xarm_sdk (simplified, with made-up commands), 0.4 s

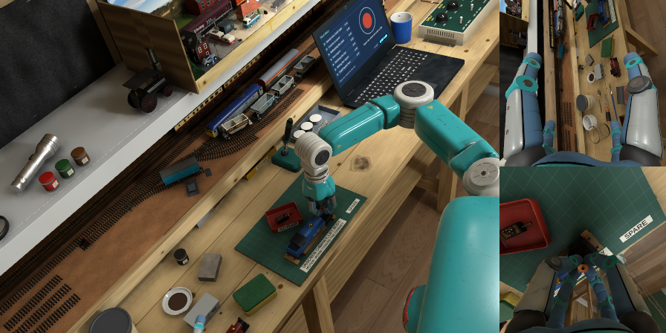R 435 -299 68, 0 0 -100, -96 26 0, 7, tips 0 -10 122, 10 0 123, 0 10 123, -10 0 123. L 446 269 348, 39 -76 -52, -91 -24 -34, 126, tips 0 73 123, 73 0 123, 0 -73 123, -73 0 123. Base. Camera 84 495 1090, 41 -60 -68, -90 -38 -20
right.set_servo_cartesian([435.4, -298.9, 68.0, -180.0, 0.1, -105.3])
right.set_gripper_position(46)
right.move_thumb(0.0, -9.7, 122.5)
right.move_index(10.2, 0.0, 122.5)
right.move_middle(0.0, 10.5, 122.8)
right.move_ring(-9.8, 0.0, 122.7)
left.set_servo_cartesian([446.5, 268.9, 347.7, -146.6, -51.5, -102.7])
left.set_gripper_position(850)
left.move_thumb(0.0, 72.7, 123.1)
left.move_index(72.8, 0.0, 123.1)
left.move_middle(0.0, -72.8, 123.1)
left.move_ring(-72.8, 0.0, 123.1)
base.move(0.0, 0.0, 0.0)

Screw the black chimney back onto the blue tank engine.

right.set_servo_cartesian([434.8, -298.8, 68.6, -180.0, 0.1, -160.3])
right.set_gripper_position(0)
right.move_thumb(0.0, -1.1, 117.5)
right.move_index(-1.9, -1.0, 116.5)
right.move_middle(0.0, -1.4, 116.1)
right.move_ring(3.2, -1.0, 115.7)
left.set_servo_cartesian([446.2, 268.9, 347.4, -146.5, -51.5, -102.8])
base.move(-0.1, 0.0, 0.0)
